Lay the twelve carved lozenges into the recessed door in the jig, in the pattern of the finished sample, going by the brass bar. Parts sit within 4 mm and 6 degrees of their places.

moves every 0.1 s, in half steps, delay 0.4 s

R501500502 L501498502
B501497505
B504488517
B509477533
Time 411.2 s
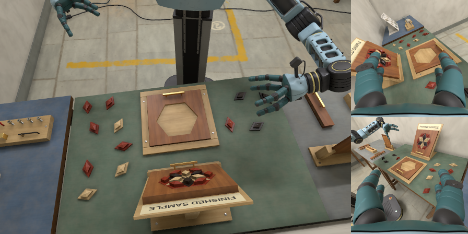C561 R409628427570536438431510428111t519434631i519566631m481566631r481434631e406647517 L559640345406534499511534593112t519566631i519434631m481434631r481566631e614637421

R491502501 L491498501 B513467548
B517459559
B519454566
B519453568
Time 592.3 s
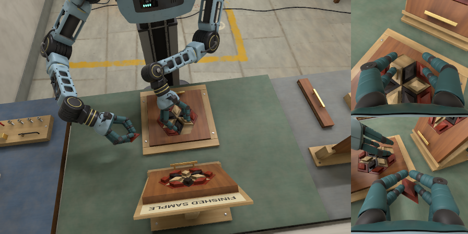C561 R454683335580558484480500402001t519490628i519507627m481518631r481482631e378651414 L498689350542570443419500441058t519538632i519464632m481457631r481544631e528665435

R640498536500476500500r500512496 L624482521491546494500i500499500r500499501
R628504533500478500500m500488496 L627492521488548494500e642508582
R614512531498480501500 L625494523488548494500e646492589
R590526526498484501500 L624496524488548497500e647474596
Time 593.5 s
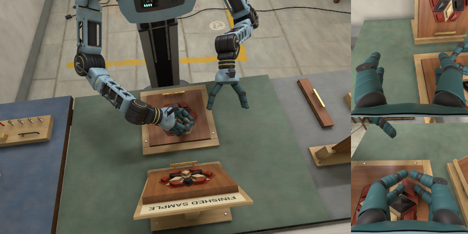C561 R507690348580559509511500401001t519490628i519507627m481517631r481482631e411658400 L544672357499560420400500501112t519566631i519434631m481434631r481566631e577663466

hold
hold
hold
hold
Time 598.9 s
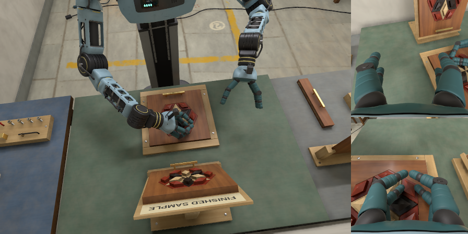C561 R507697348581558510512500401001t519490628i519507627m481518631r481482631e412659401 L555672358486557419401500517112t519566631i519434631m481434631r481566631e588654474

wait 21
R498498501t500496501i500505502m500493498r500507498
Rt500491502i500512503m500501499r500500499
Rt500488502i500515503m500505500r500496500
Rt500491502i500512503
Rm500504501r500496501
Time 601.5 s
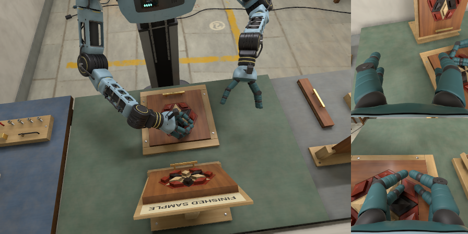C561 R507697348581558510512500401001t519490628i519507627m481518631r481482631e412659401 L555672358486557419401500517112t519566631i519434631m481434631r481566631e588654474

Ri500503501
R500494503r500497500
R500482503
R498462504t500495500i500506500m500505500r500491500
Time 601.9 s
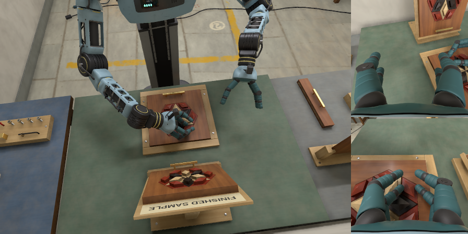C561 R507697348581558510512500401024t519479631i519520630m481521631r481479631e412659401 L555672358486557419401500517112t519566631i519434631m481434631r481566631e588654474

R494434502500502500500t500483500i500517500m500517500r500482500e478482486
R486408501500504500500t500472500i500528500m500528500r500473500
R468392501500512500500t500465500i500536500m500536500r500466500
R444390501502520499500t500473499i500530499m500529499r500472499
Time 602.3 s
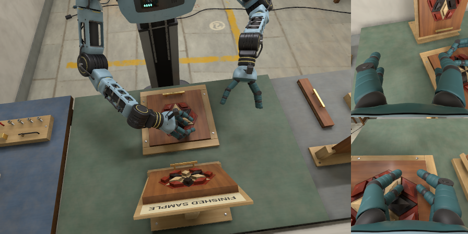C561 R507696348581558510512500401028t519477631i519522631m481523631r481477631e412659401 L555672358486557419401500517112t519566631i519434631m481434631r481566631e588654474

R411410500502530499500r500482499
R386438499500538497500t500494499
R368466499499544498500
R358484499499548498500i500501500
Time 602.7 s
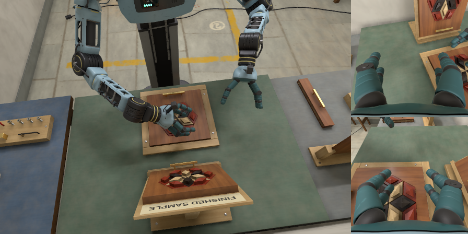C561 R505684348581558507509500400081t519450632i519548632m481548633r481452632e407656399 L555672358486557419401500517112t519566631i519434631m481434631r481566631e588653474

R356494499500548500500m500501500
R356498499502550499500
R357500498500550500500
R360500498500548500500
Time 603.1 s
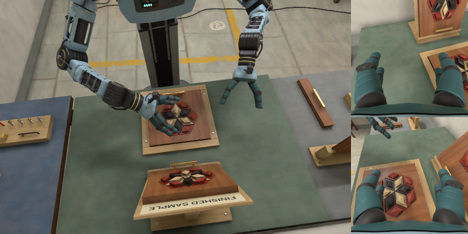C561 R489672347581558492490500401111t519434631i519566631m481565631r481434631e391654405 L555672358486557419401500517112t519566631i519434631m481434631r481566631e588653474

R368500499500544500500
R380500498500540500500e427392553
R398500500500536500500e443396541
R418498500498530501500e459414535
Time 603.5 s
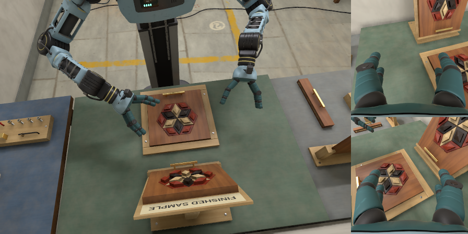C561 R466672346576557470463500407111t519434631i519566631m481566631r481434631e372647418 L555672358486557419401500517112t519566631i519434631m481434631r481566631e588653474

R441498501498522501500e477448526
R458498501498516501500e488478524
R473500500
hold
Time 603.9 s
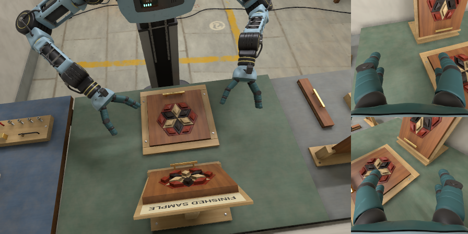C561 R446672345567557453442501418111t519434631i519566631m481566631r481434631e359632429 L555671358486557419401500517112t519566631i519434631m481434631r481566631e588653474

hold
hold
hold
R500498503
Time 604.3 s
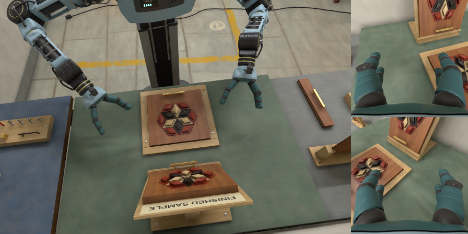C561 R438672345562557446434500425111t519434631i519566631m481566631r481434631e356626433 L555672358486557419401500517112t519566631i519434631m481434631r481566631e588654474

hold
hold
hold
hold
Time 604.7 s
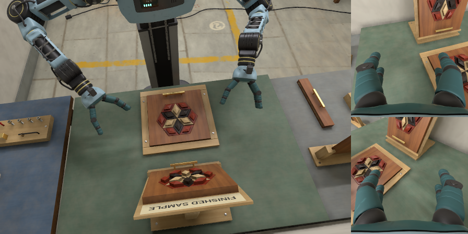C561 R437672345561557445433500425111t519434631i519566631m481566631r481434631e356626433 L555672358486557419401500517112t519566631i519434631m481434631r481566631e588654474

hold
hold
hold
hold
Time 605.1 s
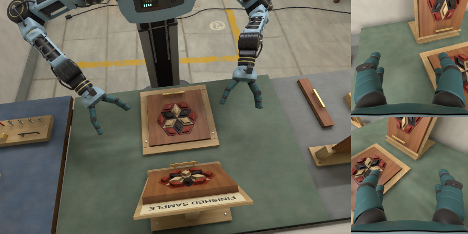C561 R437672345561557445433500425111t519434631i519566631m481566631r481434631e356626433 L555672358486557419401500517112t519566631i519434631m481434631r481566631e588654474

hold
hold
hold
hold
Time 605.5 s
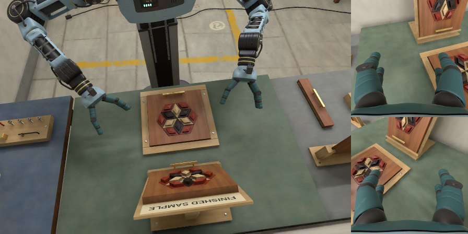C561 R437672345561557445433500425111t519434631i519566631m481566631r481434631e356626433 L555672358486557419401500517112t519566631i519434631m481434631r481566631e588654474

done
